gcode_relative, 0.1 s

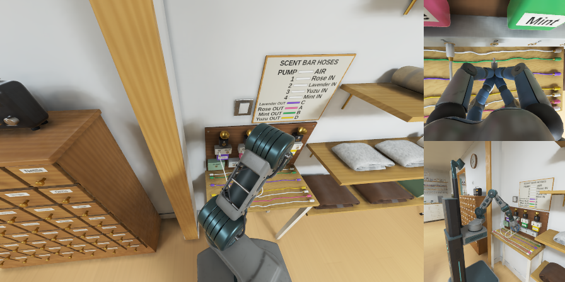R 513 -206 97, 41 -16 -90, -69 -70 -19, 7, tips 0 -14 155, 15 0 156, 0 12 159, -9 0 158. Base. Camera 24 154 810, 75 -8 -66, -11 -99 0

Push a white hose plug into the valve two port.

G91 G1 X1.6 Y-0.2 Z0.9 A0.1 B1.0 C-0.5 S0.0
